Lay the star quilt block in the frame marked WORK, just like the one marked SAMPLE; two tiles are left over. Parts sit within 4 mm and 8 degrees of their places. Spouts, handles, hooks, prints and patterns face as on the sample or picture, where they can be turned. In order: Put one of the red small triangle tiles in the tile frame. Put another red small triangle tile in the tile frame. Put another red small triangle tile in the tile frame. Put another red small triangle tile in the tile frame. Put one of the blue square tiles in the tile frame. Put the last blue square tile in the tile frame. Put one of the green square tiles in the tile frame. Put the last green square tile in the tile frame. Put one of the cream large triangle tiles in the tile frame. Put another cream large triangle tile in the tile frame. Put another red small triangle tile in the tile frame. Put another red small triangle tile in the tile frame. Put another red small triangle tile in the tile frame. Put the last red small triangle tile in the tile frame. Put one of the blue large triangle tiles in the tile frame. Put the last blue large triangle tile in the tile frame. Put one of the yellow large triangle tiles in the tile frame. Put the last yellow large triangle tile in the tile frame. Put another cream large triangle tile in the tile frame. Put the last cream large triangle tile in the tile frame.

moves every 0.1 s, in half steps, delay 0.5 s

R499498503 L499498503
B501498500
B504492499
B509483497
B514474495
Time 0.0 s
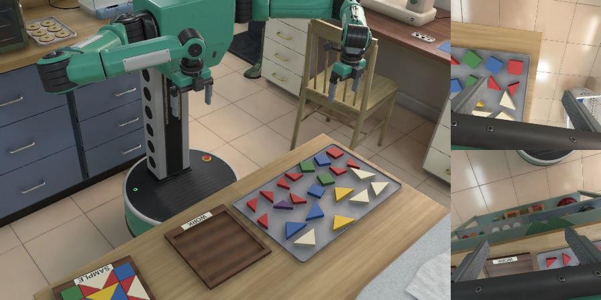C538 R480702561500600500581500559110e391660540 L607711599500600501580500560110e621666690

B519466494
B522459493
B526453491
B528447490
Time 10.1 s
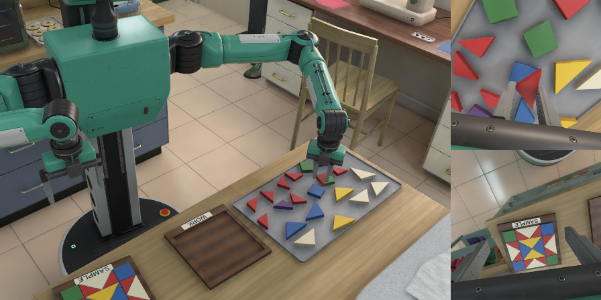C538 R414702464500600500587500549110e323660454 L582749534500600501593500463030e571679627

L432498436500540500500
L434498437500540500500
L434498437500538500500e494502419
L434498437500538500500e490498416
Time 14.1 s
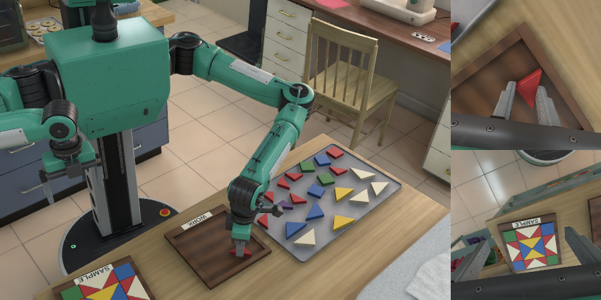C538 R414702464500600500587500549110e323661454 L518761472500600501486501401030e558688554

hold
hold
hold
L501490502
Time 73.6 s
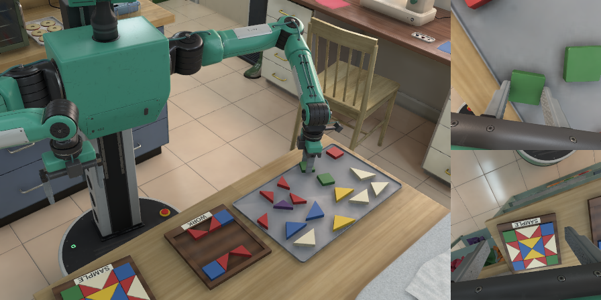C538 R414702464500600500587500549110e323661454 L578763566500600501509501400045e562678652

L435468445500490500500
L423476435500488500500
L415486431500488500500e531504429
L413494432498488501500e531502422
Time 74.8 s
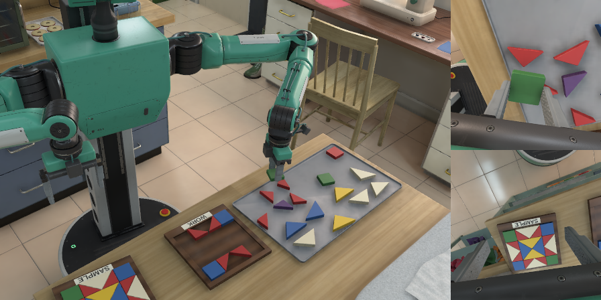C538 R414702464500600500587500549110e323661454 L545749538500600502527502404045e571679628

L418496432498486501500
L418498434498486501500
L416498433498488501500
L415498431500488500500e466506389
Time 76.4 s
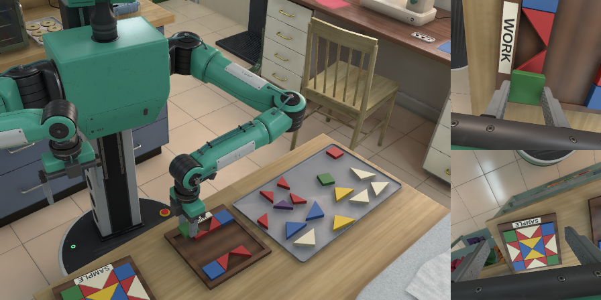C538 R414702464500600500587500549110e323661454 L479755483500600501560501420045e551689543

hold
L501498502
hold
L503498503
hold
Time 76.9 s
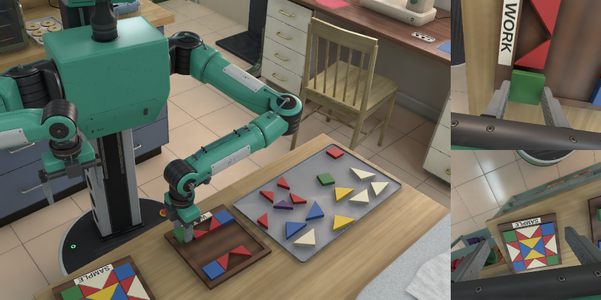C538 R414702464500600500587500549110e323661454 L477756481500600501560501420045e548690540

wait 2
L501504504
L501510504
L499514503
L501514502
L501510504
L504506505
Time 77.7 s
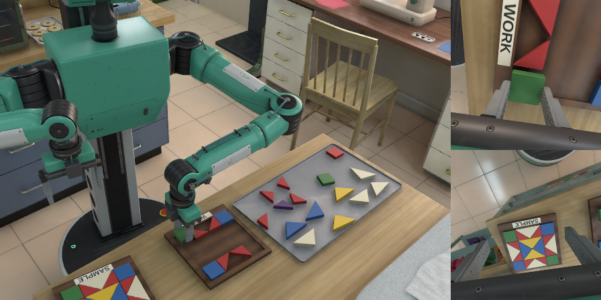C538 R414702464500600500587500549110e323661454 L477756481500600501560501420045e548689540

L501506504
L501508504
L499508503
hold
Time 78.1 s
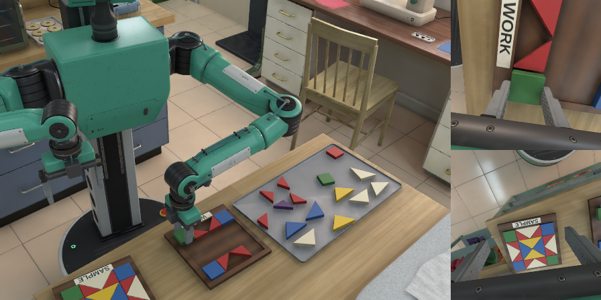C538 R414702464500600500587500549110e323661454 L477759482500600501560501420045e548691540

L501502502
L501500502498500501510
L501500502498500501505
hold
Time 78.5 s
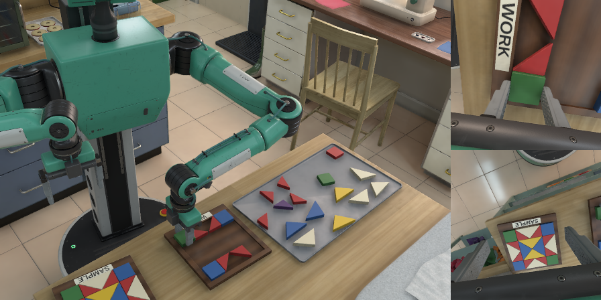C538 R414702464500600500587500549110e323661454 L477761482500600501560501420045e548692541

hold
hold
hold
L501490502
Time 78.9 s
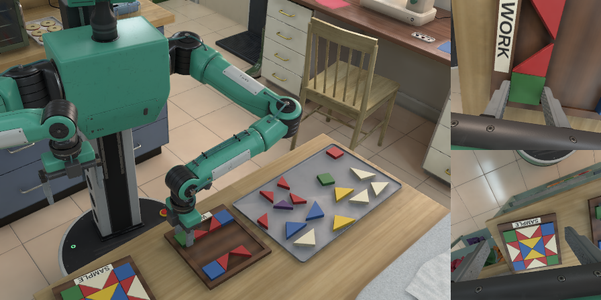C538 R414702464500600500587500549110e323661454 L477762482500600501560501420054e548693541

L501480504
L507468508
L518460515500502500500
L537460525500504500500
L556464535500506500506
L574470545500506500500e550476567
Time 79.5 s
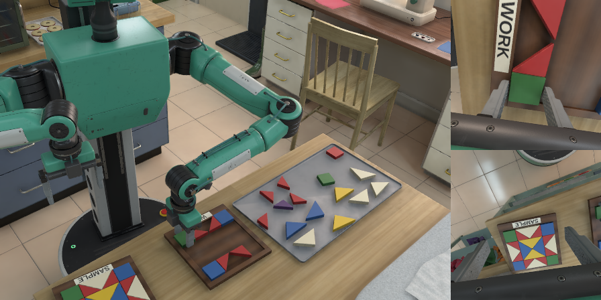C538 R414702464500600500587500549110e323661454 L477761482500600500560500420050e548693541

L586476554502506499500e552478579
L594486559502508499500e553484591
L594494559500508500500e549488597
L594498559500508500500
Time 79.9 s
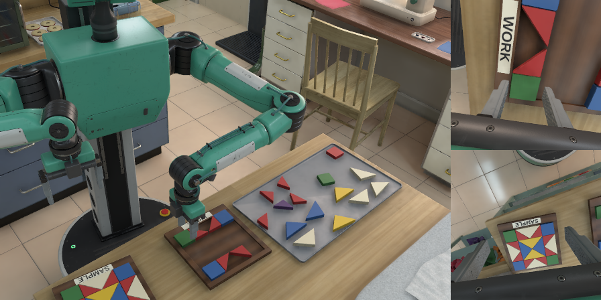C538 R414702464500600500587500549110e323661454 L481754484500600500559500420050e552689545

L594498557500508500500
L594498557502508499500
L594500557502508499500
L594500557500508500500e519488597
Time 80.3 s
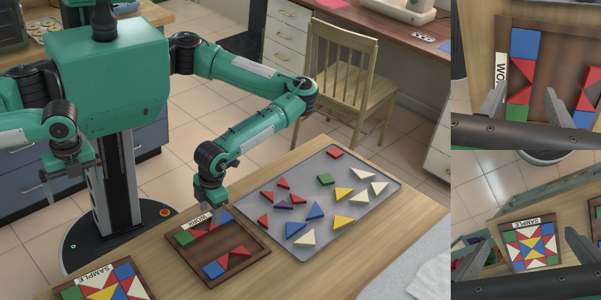C538 R414702464501600500587500549110e323661455 L498749494500600501555501417056e563684561

L594500557500508500500
L594498557499508498500
L594496557499508498500
L592500558500508500500e497490580
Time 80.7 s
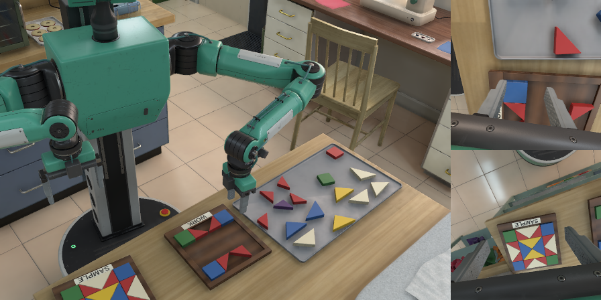C538 R414702464500600500587500549110e323661454 L518749506499600501550501414056e571683582

L592500558502508499500
L592498558502508499500
L594500557500508500500
L593502555500508500500
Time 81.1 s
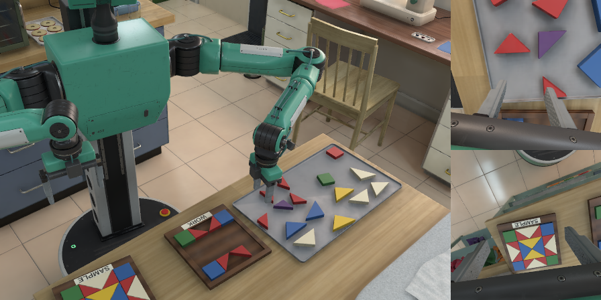C538 R414702464500600500587500549110e323662455 L538749518499600500545501411056e574681603

L594508557499506498500
L591512556499506498500
L589516557499508498500
L579518548502508499500
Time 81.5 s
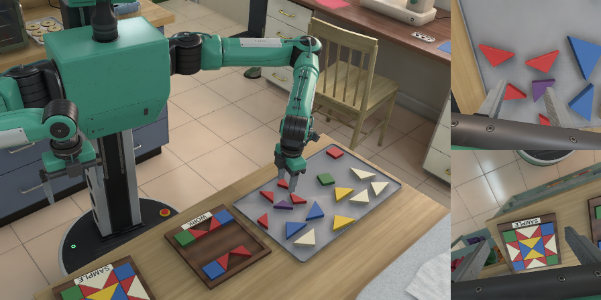C538 R414702464500600500587500549110e323661454 L557750529499600501540501408056e573680620

L563520539502506499500
L542518527
L526516518499502498500
L510508509
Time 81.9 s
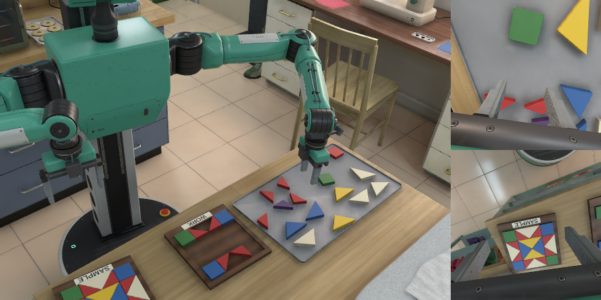C538 R414702464500600500587500549110e323661454 L577752541499600501535501406056e570680632

hold
hold
hold
hold
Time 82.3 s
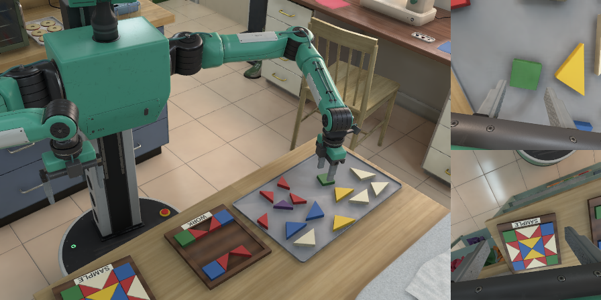C538 R414702464500600500587500549110e323661454 L591756549499600501531501405056e569680637

hold
L495496498
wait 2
L498498501
hold
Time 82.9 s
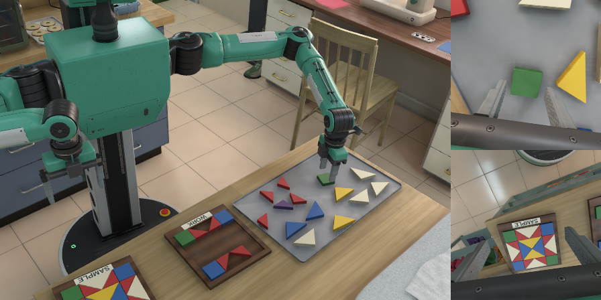C538 R414702464500600500587500549110e323661454 L593757550500600501530501405056e568680637

L498500501
L498508501
L496516501e504496492
L497522503
L498520501
L498516501
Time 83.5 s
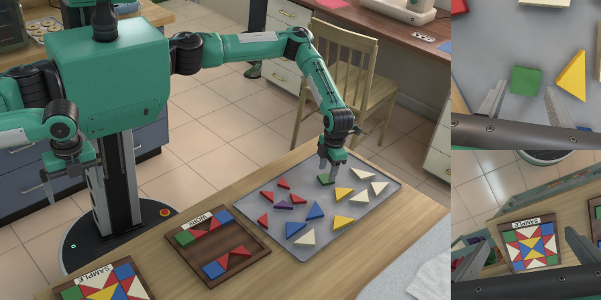C538 R414702464500600500587500549110e323661454 L592757550500600501530501405056e568680637

hold
hold
L498496501500500500484
hold
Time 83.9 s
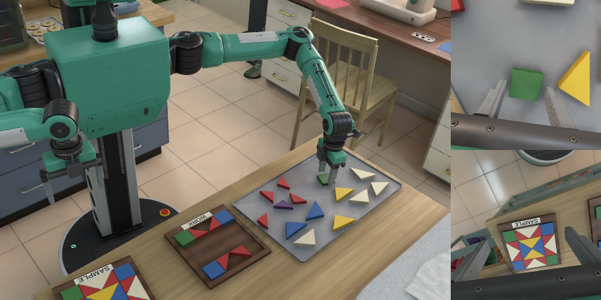C538 R414702464500600500587500549110e323661454 L592761550500600501530501405056e569680636

hold
L498498501
L498498501500500500493
L498498501500500500504
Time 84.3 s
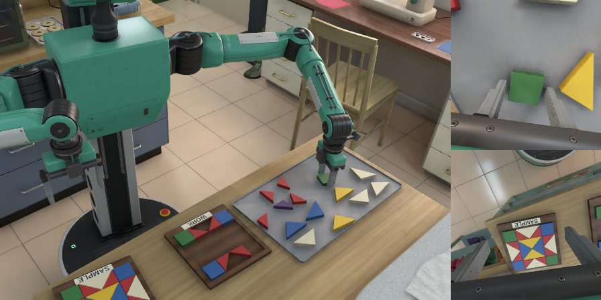C538 R414702464500600500587500549110e323661454 L592763550500600501530501405053e569680636

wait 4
L499488503
L496476501
L492462495
L484456485500498500500
L471456468500496500500
L457462452500494500500
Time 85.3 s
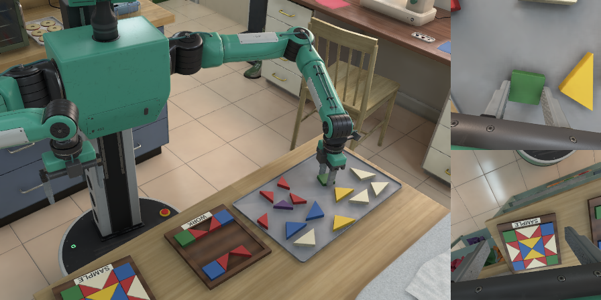C538 R414702464500600500587500549110e323661454 L592762550499600501530501405045e569680636

L440468437500492500500
L432474425500490500500
L425484419500490500500e517500424
L427492418500490500500e515496418
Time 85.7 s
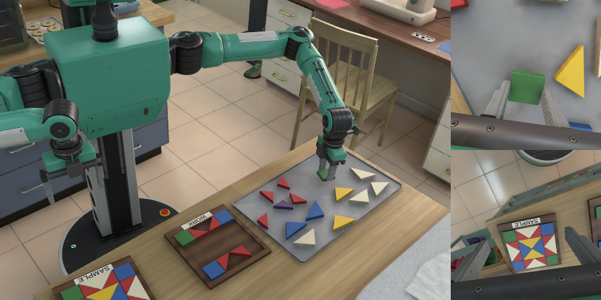C538 R414702464500600500587500549110e323661454 L590755548500600501531501405045e569679636

L427496418500490500500
L427498418500488500500
L425498419498488501500
L425498419498490501500
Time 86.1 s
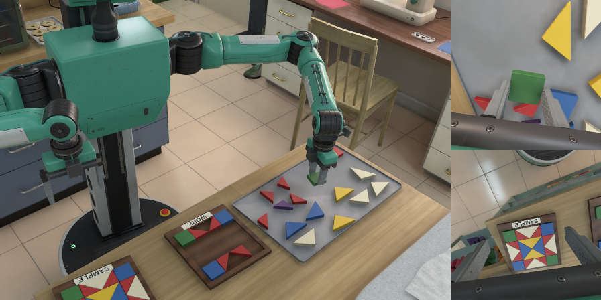C538 R414702464500600500587500549110e323661454 L578749534500600501537501407045e571680627

L427498418498490501500
L427498418500490500500e489504402
L427500418499488498500e484500397
L425504419499488498500
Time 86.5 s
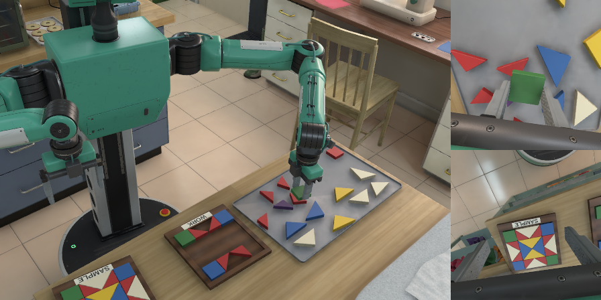C538 R414702464500600500587500549110e323661454 L563749517500600502544502410045e573680610

L428510420498490501500
L429514422498490501500
L438518431498490501500
L450520444500492500500
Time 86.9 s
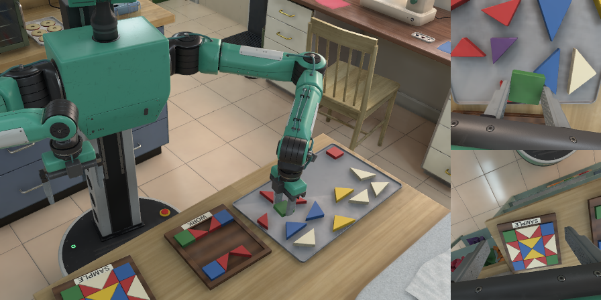C538 R414702464500600500587500549110e323661454 L548749499499600501551501414045e572681591

L465518464e475510450
L480514480e485504471
L493508492498498501500
L497504499
